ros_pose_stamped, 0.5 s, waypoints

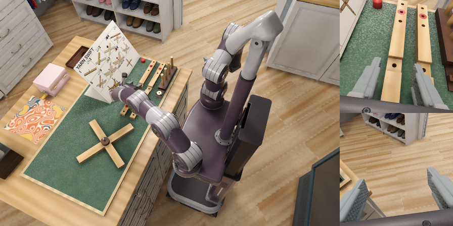R 154 -511 153, 63 -60 -50, -66 -75 7, 94. L 531 -191 77, 0 -81 -59, -100 1 0, 48. Base. Camera -36 528 1214, 22 -46 -86, -92 -39 -3
right_pose: {position: {x: 0.1543, y: -0.5106, z: 0.1526}, orientation: {x: 0.815, y: -0.291, z: 0.457, w: 0.204}}
right_gripper: {position: 0.0940}
left_pose: {position: {x: 0.5315, y: -0.1909, z: 0.0767}, orientation: {x: 0.627, y: -0.633, z: 0.321, w: 0.321}}
left_gripper: {position: 0.0484}
base: {forward: 0.0000, left: 0.0000, turn_left: 0.000}

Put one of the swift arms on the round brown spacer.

right_pose: {position: {x: 0.1545, y: -0.5107, z: 0.1525}, orientation: {x: 0.815, y: -0.291, z: 0.458, w: 0.205}}
left_pose: {position: {x: 0.5319, y: -0.1912, z: 0.0328}, orientation: {x: 0.627, y: -0.633, z: 0.320, w: 0.321}}
